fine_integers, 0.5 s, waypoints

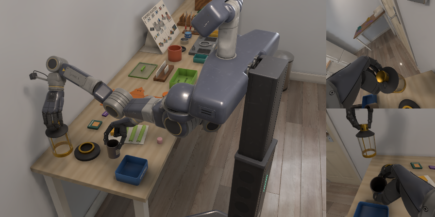R 454 163 933, -3 63 -78, 100 5 1, 48, tips 14 15 124, 24 78 126, 6 78 125, -10 43 56, -22 42 51. L 628 297 1075, -1 0 -100, 40 -92 -1, 31, tips 15 -23 124, 22 -70 126, 4 -69 125, -12 -62 122, -27 -64 109. Base. Camera -313 935 1882, 44 -68 -59, -85 -52 -4
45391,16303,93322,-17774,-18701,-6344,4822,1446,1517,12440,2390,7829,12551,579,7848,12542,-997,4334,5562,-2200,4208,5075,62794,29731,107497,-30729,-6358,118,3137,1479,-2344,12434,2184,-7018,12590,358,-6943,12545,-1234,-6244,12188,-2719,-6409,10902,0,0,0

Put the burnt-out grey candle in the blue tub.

37150,16480,92869,-16061,-19859,-5672,3299,1849,5211,11343,2190,5828,12151,585,6044,12046,-994,4282,5567,-2146,4146,5101,62789,29737,107614,-30727,-6357,102,1631,1979,-5344,11434,2039,-4945,11982,438,-5775,12132,-1236,-6239,12191,-2709,-6408,10903,9,-20,-1
